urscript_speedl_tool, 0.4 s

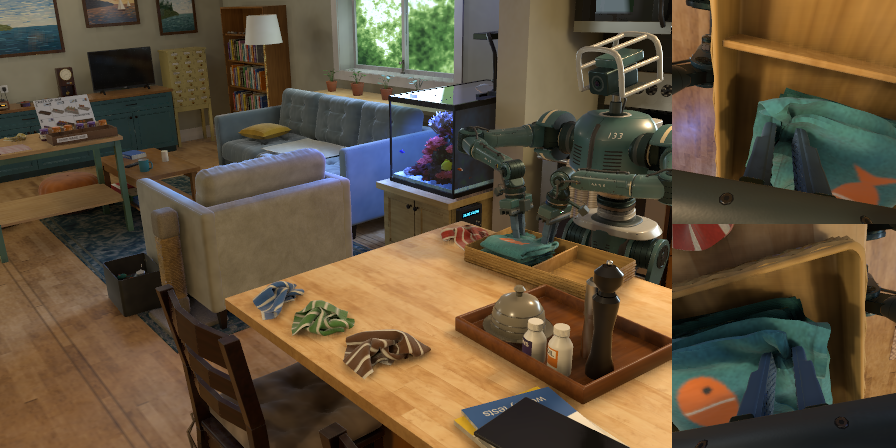R 555 775 2021, 10 98 -14, 79 1 62, 18. L 626 773 1951, -12 98 14, -79 -1 -62, 18. Base. Camera 843, -2 33 94, 100 5 0

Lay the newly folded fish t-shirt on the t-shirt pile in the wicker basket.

speedl(in_tool([-0.001, 0.009, -0.001, 0.01, 0.00, 0.00]), a=5) # right
rq_move(234) # right
speedl(in_tool([-0.001, -0.008, 0.000, 0.00, 0.00, 0.00]), a=5) # left
rq_move(235) # left
set_base([0.000, 0.000, 0.000])
